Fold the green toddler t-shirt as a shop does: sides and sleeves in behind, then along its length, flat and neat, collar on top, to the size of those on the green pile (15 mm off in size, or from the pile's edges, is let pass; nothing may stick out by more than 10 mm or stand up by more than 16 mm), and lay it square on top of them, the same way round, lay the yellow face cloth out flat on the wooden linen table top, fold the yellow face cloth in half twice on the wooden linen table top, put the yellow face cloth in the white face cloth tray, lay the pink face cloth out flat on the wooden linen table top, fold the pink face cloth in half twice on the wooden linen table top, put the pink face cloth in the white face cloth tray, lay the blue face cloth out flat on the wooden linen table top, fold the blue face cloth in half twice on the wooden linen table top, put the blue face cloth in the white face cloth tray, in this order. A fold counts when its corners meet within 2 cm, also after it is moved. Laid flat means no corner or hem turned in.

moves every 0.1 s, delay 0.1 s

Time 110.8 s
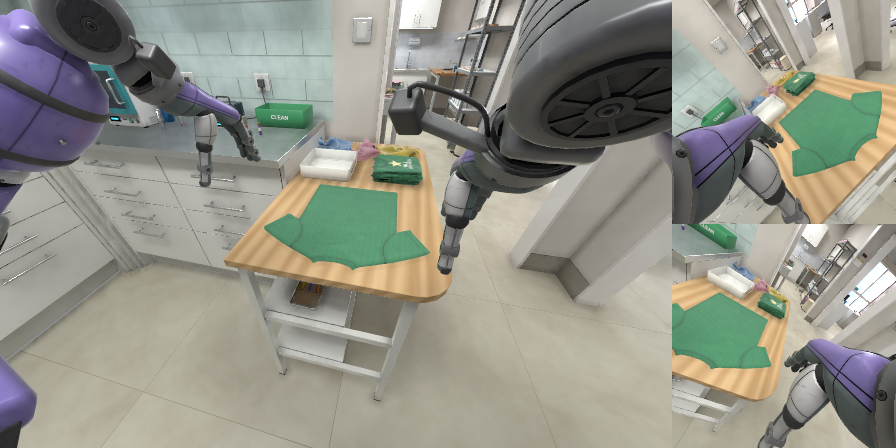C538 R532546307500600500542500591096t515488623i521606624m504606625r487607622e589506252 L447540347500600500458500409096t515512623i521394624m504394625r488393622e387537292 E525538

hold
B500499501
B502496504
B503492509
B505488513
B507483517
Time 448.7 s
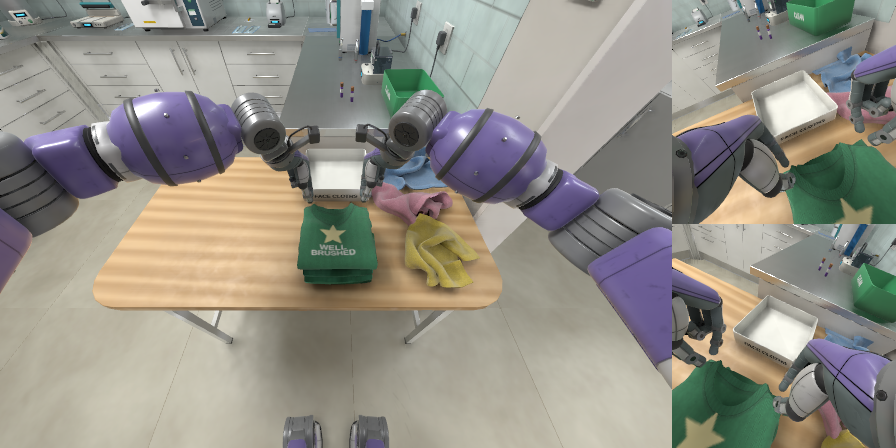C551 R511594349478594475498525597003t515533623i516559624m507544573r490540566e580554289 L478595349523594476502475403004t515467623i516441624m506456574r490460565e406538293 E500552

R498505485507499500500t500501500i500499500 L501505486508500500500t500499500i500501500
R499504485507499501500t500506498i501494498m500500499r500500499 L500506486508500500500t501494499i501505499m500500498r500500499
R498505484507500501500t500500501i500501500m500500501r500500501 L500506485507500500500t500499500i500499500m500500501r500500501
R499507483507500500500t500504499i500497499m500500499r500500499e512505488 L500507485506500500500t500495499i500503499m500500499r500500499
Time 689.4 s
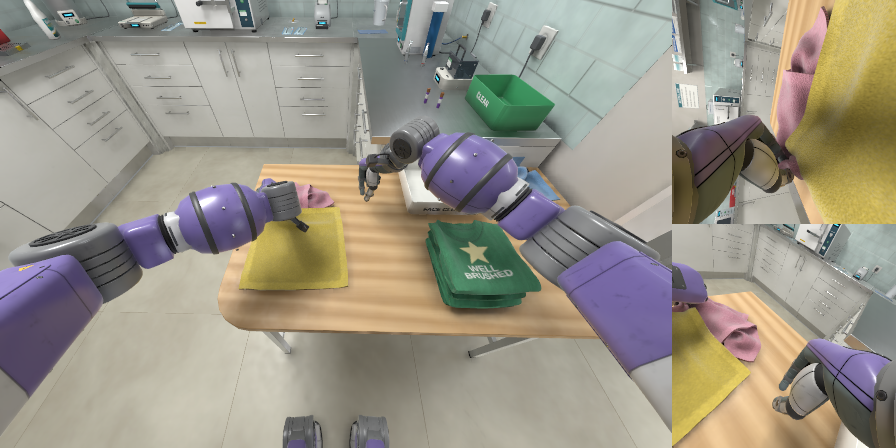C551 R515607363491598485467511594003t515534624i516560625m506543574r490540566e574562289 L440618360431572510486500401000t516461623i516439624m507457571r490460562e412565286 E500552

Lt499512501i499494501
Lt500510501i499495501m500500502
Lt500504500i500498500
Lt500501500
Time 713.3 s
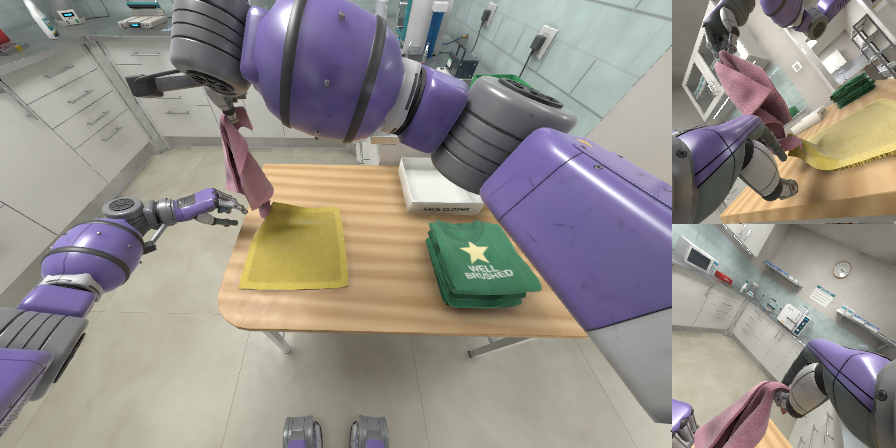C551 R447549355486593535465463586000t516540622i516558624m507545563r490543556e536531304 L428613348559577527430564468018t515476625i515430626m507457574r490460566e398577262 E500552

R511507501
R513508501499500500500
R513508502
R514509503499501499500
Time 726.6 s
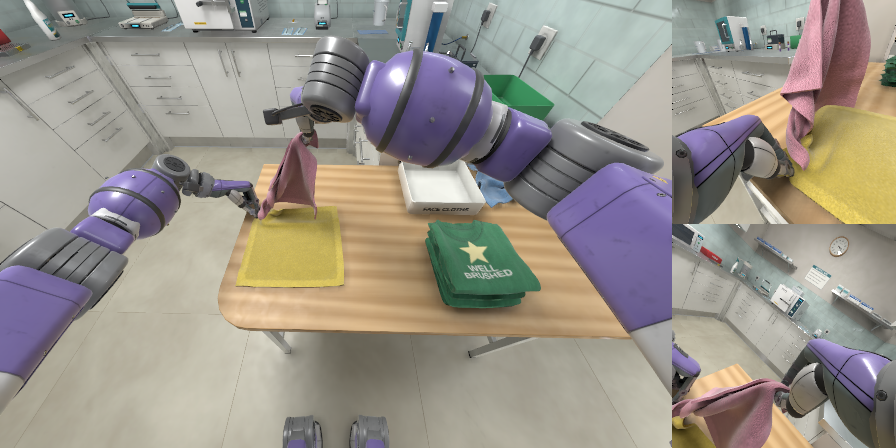C551 R478563362490595529471469590000t516540622i516558624m507545563r490543556e561539301 L435622359539588473442501418000t518455625i519446626m506455563r490457556e407565283 E500552

hold
hold
hold
R497499502 L496504501
R495498503 L495502502
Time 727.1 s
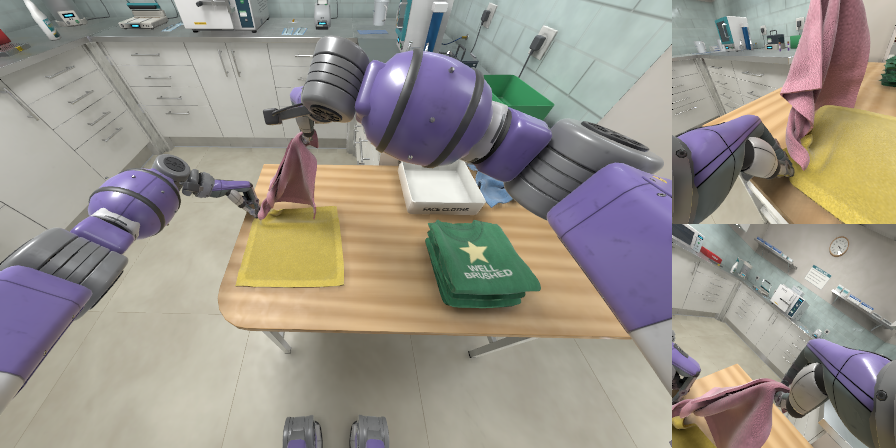C551 R478563362490595529471469590000t516540622i516558624m507545563r490543556e561539301 L435622359539588473442501418000t518455625i519446626m506455563r490457556e407565283 E500552

R492498504501500500500 L495500502
R492498504 L496497502
R490497504 L496495502
R490496505 L496494502
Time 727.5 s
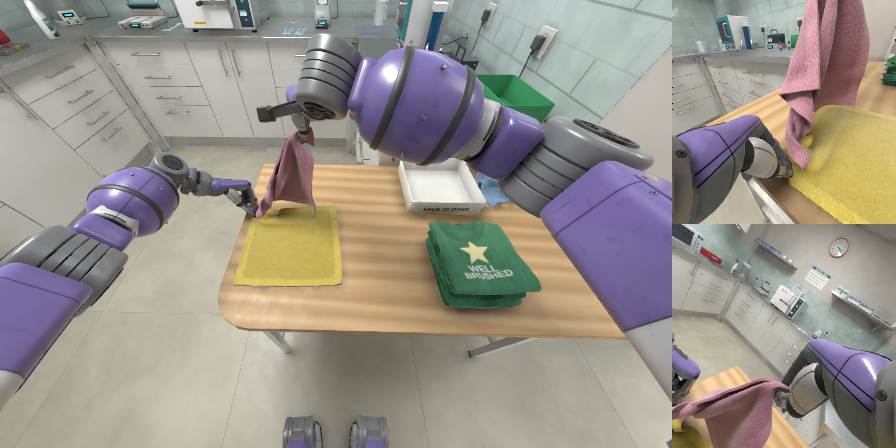C551 R476563363490595530471469590000t516540622i516558624m507545563r490543556e558539302 L434622359538588473442500418000t515455625i519446626m506455563r490457556e407564283 E500552

R488496505501500500500e489494503 L497494502
R487497504 L498494501t501490497i500513496
R485497505501500501500 L498494499502497502500t501488495i500515494
R484497505501499501500 L499494495504495504500t501500499i499503499m500500501
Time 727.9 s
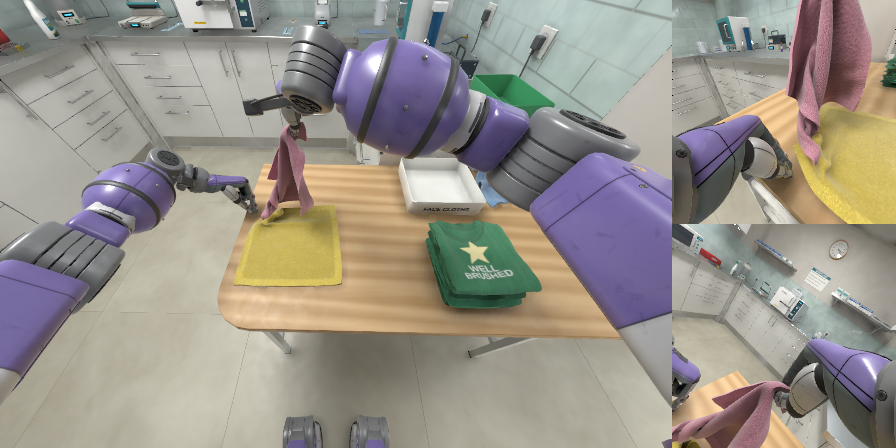C551 R470561365490595531471468590000t516540622i516558624m507545563r490543556e552537303 L433619360538588473443500418000t514456625i517447626m506455563r490457556e405563282 E500552

R482497506 L500495490504493504500t501500499m500501505r500501504
R480496506501499500500 L501494486505493504500m500501506r500501505
R478497506501499500500 L501495483505493504500t501499499i500501499m500501505r500501505
R477497506502499501500 L502495482505493505500t501500500i500500499m500500505r500501505
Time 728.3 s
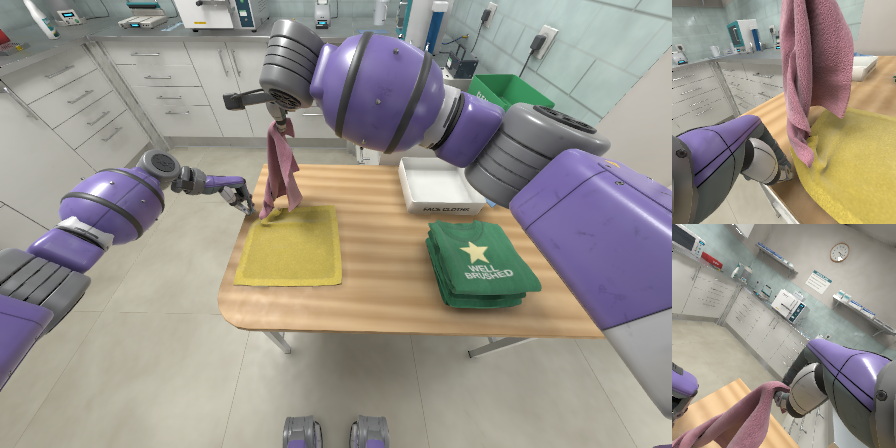C551 R463559368489594532470467589000t516540622i516558624m507545563r490543556e544536304 L432616356534592483450502413000t514459625i517447626m506456568r490458560e394565270 E500552

R477497506 L503496481505492505500t501503500i499497500m500500506r500501505
R477497506 L503496482505492505500i500498500m500500505r500501504
R478498506501499500500e478492499 L504497484505493504500i500498500
R478499505e479487499 L505498487505493505500i500499500
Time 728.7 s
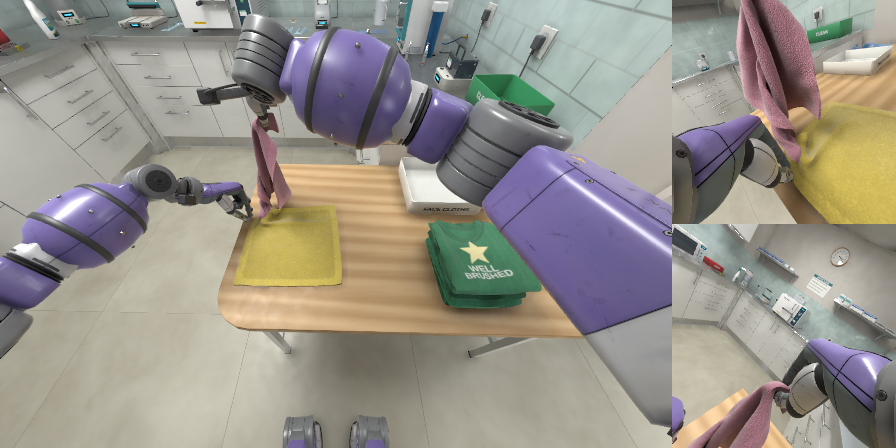C551 R455558370488594533469465589000t516540622i516558624m507545563r490543556e537535304 L433615350529595492459505409000t515461625i516445626m506456574r490459565e387564262 E500552

R481500504501499500500e483486499 L506499492505492506500t500501499
R482500504501499501500e485486498 L507500497505491507500t500501499i499499500
R484500504501499501500e485487498 L508500500505491506500i500499500
R484499503e484487497 L509500502505491507500t500502500
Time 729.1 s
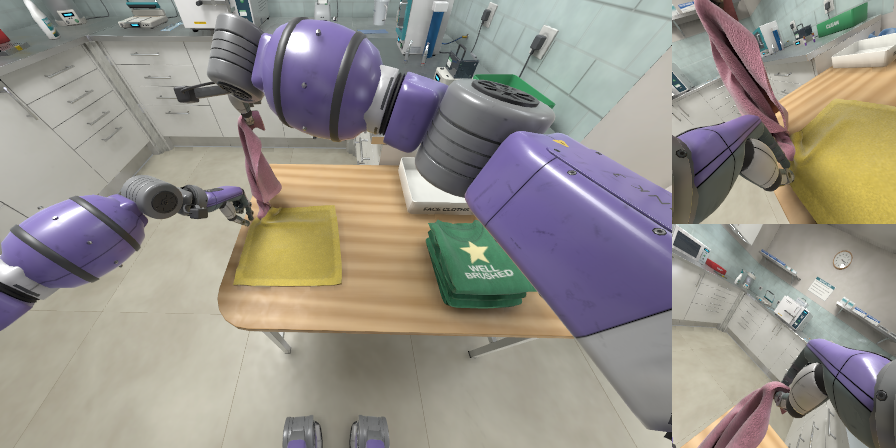C551 R446558372488593534468464588000t516540622i516558624m507545563r490543556e529530303 L435615347521598502469509405000t515462624i516444626m506456574r490460566e384563257 E500552

R485501502501499500500e484493497 L509501503504491507500i500499500
R485500501 L510500506504491507500
R487501501 L510500507505492507500
R488501501500499501500 L511500508505492507500i500499500
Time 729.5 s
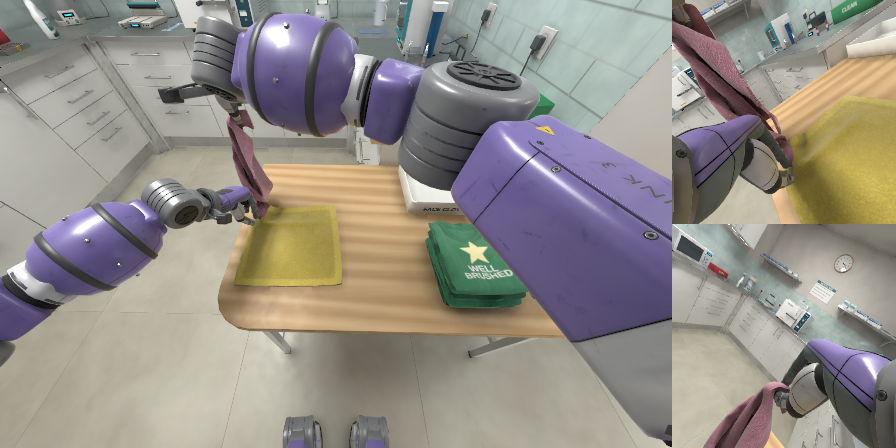C551 R440558373487593534467463587000t516540622i516558624m507545563r490543556e523527302 L438615348511599510480512403000t515464624i516443626m506456574r490460566e387567257 E500552

R489501501 L510500509504492506500e514511509
R489501501501499500500 L510500509503493506500
R491501501 L509501509503494505500
R492501500 L510501509503494505500t500501500
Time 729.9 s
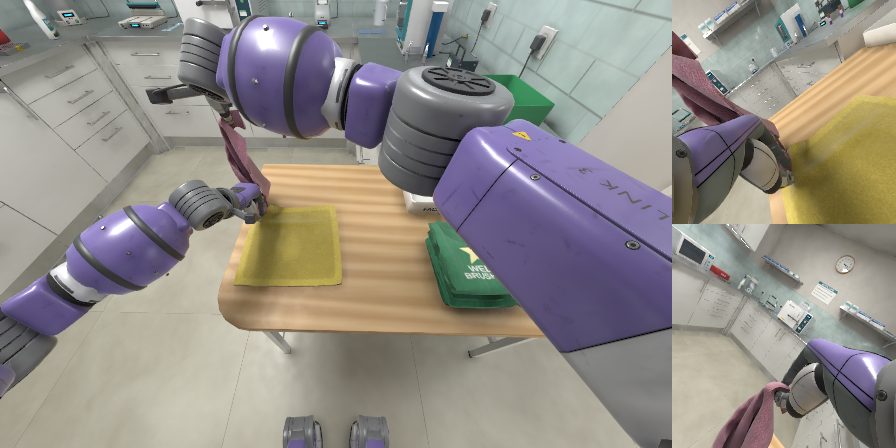C551 R434559373486593535466463586000t516540622i516558624m507545563r490543556e516527300 L442615353500599517490517402000t515464624i516442625m506456575r490460566e394573261 E500552

R493500500 L508500509503495504500
R494500499500499501500 L507500508503496504500
R496501500 L504501505
R499501500
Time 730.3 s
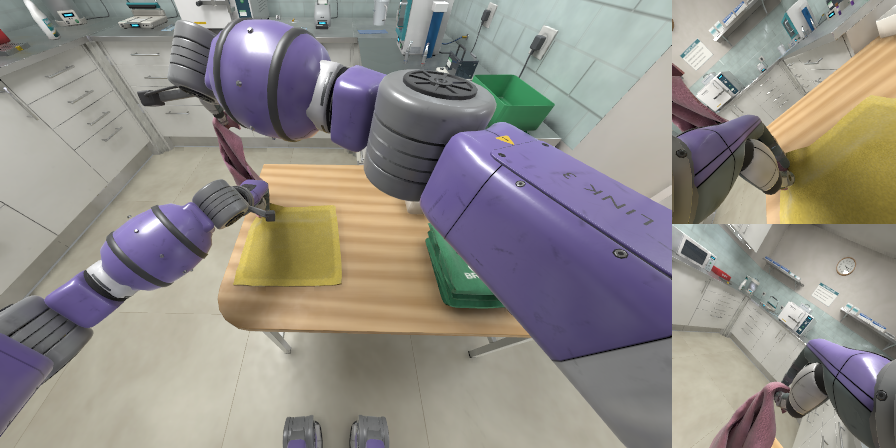C551 R432559373486593535465462586000t516540622i516558624m507545563r490543556e514527299 L445615356493598521496521402001t515465624i516442625m506456575r490460566e399576264 E500552

hold
hold
hold
hold
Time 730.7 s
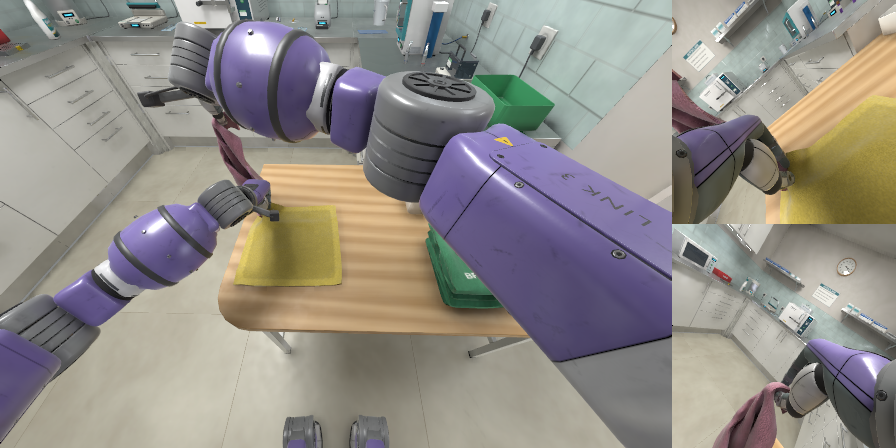C551 R432559373486593535465462586000t516540622i516558624m507545563r490543556e514527299 L446615356493598521496521402001t515465624i516442625m506456575r490460566e399576264 E500552

hold
hold
hold
hold
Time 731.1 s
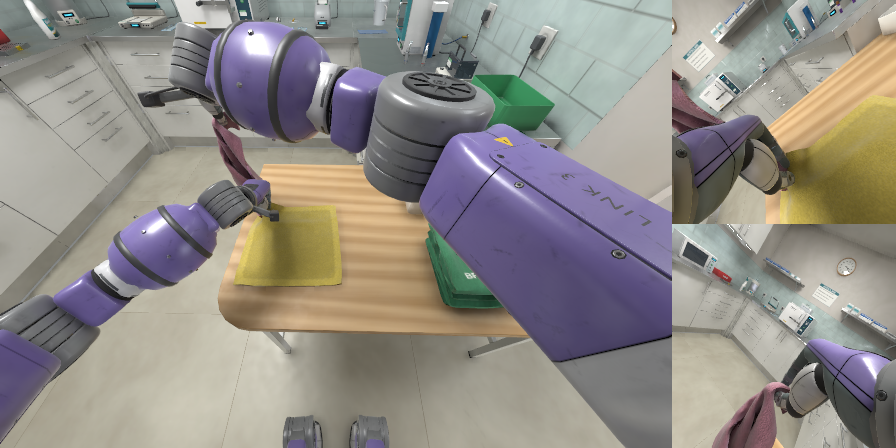C551 R432559373486593535465462586000t516540622i516558624m507545563r490543556e514527299 L446615356493598521496521402001t515465624i516442625m506456575r490460566e399576264 E500552

hold
hold
hold
hold
